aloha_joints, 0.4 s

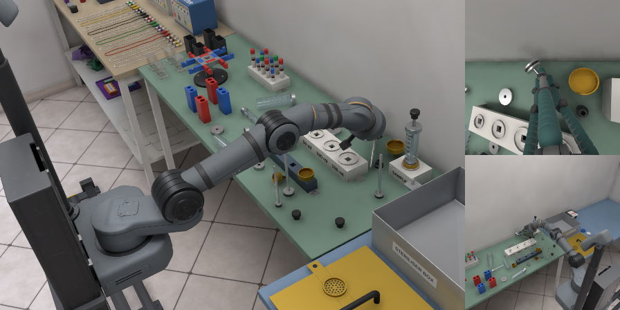R joints 27 -24 68 40 31 47 -85, 889 23 52, 60 41 -69, 65 -75 12, 14. Torso joints 645. Base. Camera -36 -1043 1069, 30 74 -60, 88 -46 -13
[0.471, -0.418, 1.194, 0.696, 0.535, 0.818, -1.478, 0.11, 0.645, 0.000, 0.000, 0.000]

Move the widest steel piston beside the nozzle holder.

[0.347, -0.311, 1.053, 0.636, 0.372, 0.989, -1.354, 0.00, 0.645, 0.000, 0.000, -0.001]
